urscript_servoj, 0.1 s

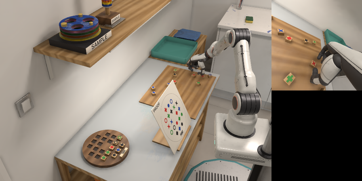R joints 77 42 90 45 34 -93, 319 -646 808, 0 -1 -100, 81 -58 0, 26, tips 24 33 154, 23 100 157, 8 62 105, -14 57 93, -30 55 84. Torso joints 485. Base. Camera 368 1173 1971, 18 -78 -60, -98 -22 -2
servoj([1.3361, 0.7321, 1.5635, 0.7785, 0.5900, -1.6199])
rq_move(206)
set_thumb([0.024, 0.033, 0.154])
set_index([0.023, 0.100, 0.157])
set_middle([0.008, 0.062, 0.105])
set_ring([-0.014, 0.057, 0.093])
set_little([-0.030, 0.055, 0.084])
set_torso([0.485])
set_base([0.000, 0.000, 0.0000])

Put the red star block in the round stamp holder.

servoj([1.3344, 0.7296, 1.5678, 0.7815, 0.5875, -1.6205])
set_middle([0.008, 0.062, 0.104])
set_little([-0.030, 0.055, 0.085])
set_base([0.000, 0.000, 0.0001])
